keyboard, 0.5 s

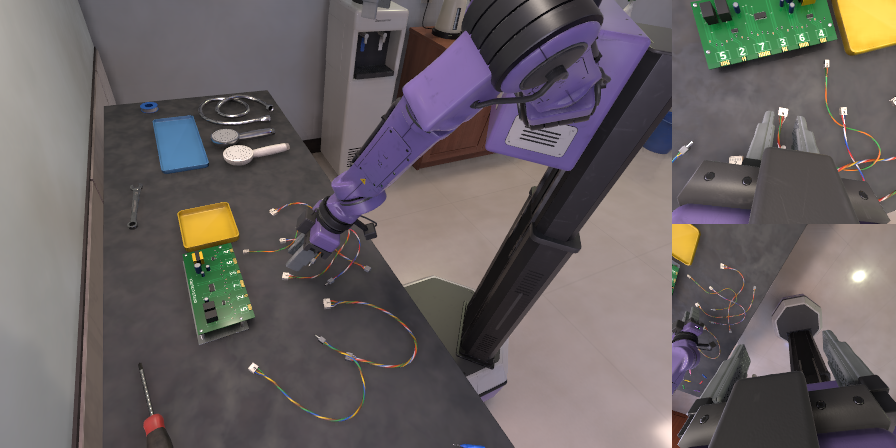R 98 177 846, 0 100 0, 36 0 93, 94. L -34 554 492, -50 87 1, 2 0 100, 26. Camera 1421, 6 68 73, 100 -8 0

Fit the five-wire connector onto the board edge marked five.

L> a6 f15 w1 e1
